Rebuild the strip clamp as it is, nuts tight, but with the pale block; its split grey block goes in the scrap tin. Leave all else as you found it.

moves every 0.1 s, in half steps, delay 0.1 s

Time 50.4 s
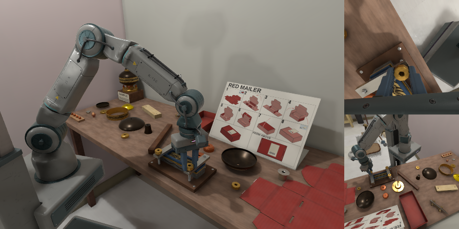C524 R513615400501600500411500454026e441515429

R500500500502390501500
R500500500501390502500e493496465
R500500500501388502500
R500500500501388502500
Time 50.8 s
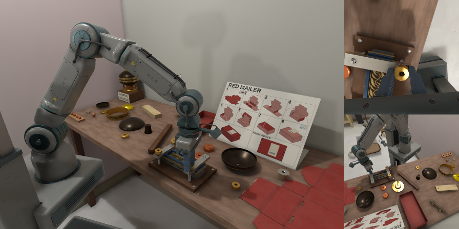C524 R513615400501600499459500409026e439514423

R500500500501390502500
R500500500501390502500
R500500500501388502500
R500500500501388502500
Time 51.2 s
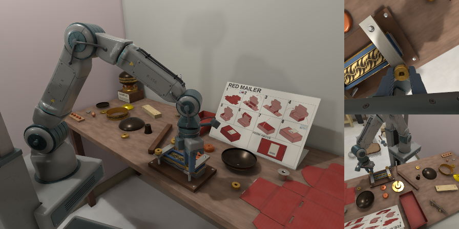C524 R513615399501600500543499410026e438513417

R500500500501388502500
R500500500501390502500
R500500500501390502500
R500500500501388502500
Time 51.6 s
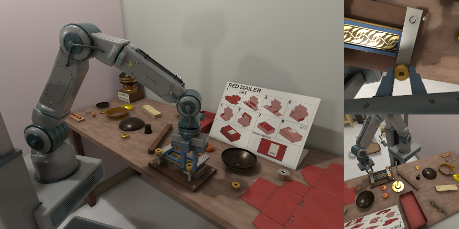C524 R513615399501600500590499457026e437513412

R500500500501388502500
R500500500501390502500
R500500500501390502500
R500500500499388502500
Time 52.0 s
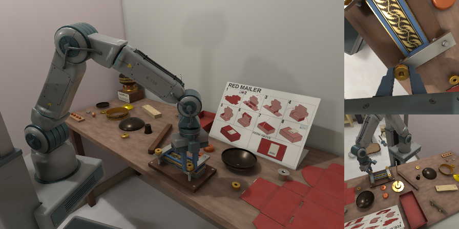C524 R513615399501600500595499532026e436513407

R500500500499390502500e497506466
R500500500499394502500
R500500500499406502500
R500500500499434502500
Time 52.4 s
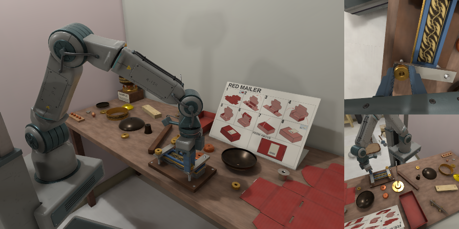C524 R513615399501600500547499588026e435514400

R500500500499466502511
R500500500499488502500
hold
R498500499500500500500
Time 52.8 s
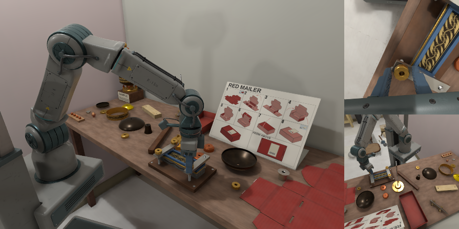C524 R513615399500600500517500599037e435515398

R498500499500506500500
R500500500500542500500
R499500502500582500500
R499500502498606499500
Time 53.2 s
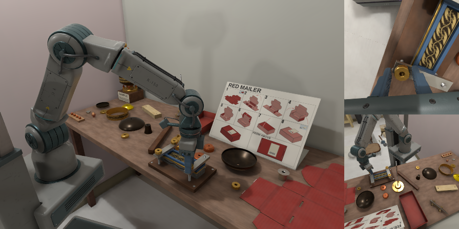C524 R513615399500600500534500594037e435515399

R500500500498612499500
R500500500498612499500
R500500500500612500500
R500500500500612500500
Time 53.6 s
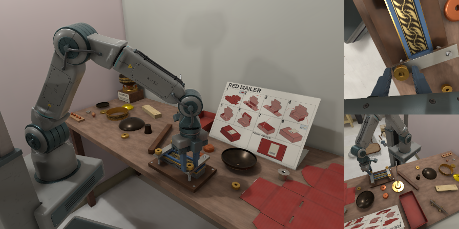C524 R513615399500600500585500552037e436513405

R500500500500610500500
R500498500498610499500
R500498500498610501500
R500500500499612502500
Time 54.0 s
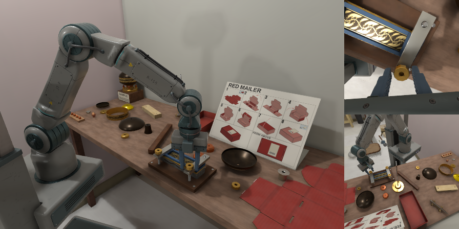C524 R513615399500600500598500478037e437513411

R500502500500612500500
R498500499498612499500
R499498502498610499500
R500500500500610500500
